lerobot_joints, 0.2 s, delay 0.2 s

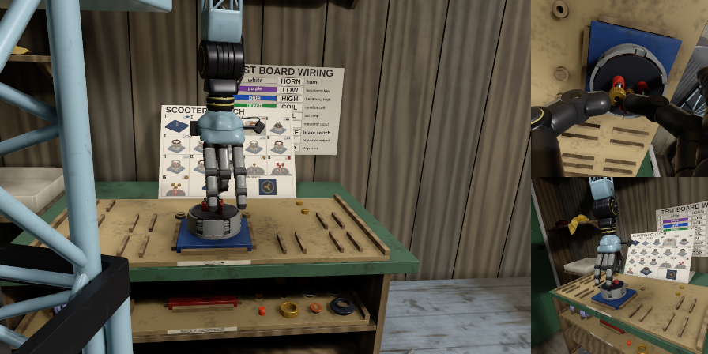R joints 8 58 0 122 -40 0 -174, 546 -72 130, 0 0 -100, -91 -42 0, 12, tips 0 -21 158, 30 96 176, 0 14 160, -30 95 176. Torso joints 801. Camera -281 -303 405, 95 15 -28, 16 -99 4
{"j1.pos": 8.3, "j2.pos": 58.2, "j3.pos": -0.1, "j4.pos": 121.9, "j5.pos": -39.9, "j6.pos": -0.4, "j7.pos": -173.6, "grip.pos": 8, "thumb_x.pos": 0.0, "thumb_y.pos": -21.1, "thumb_z.pos": 158.1, "index_x.pos": 30.3, "index_y.pos": 95.8, "index_z.pos": 176.2, "middle_x.pos": 0.0, "middle_y.pos": 13.9, "middle_z.pos": 160.1, "ring_x.pos": -30.3, "ring_y.pos": 95.0, "ring_z.pos": 176.4, "t1.pos": 801.0}

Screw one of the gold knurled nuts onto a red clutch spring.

{"j1.pos": 7.9, "j2.pos": 59.2, "j3.pos": -0.7, "j4.pos": 121.5, "j5.pos": -40.0, "j6.pos": -1.2, "j7.pos": -173.4, "grip.pos": 0, "thumb_x.pos": 0.0, "thumb_y.pos": -16.9, "thumb_z.pos": 155.8, "index_x.pos": 30.3, "index_y.pos": 95.7, "index_z.pos": 176.3, "middle_x.pos": 0.0, "middle_y.pos": 7.6, "middle_z.pos": 157.1, "ring_x.pos": -30.3, "ring_y.pos": 94.6, "ring_z.pos": 176.5, "t1.pos": 801.0}
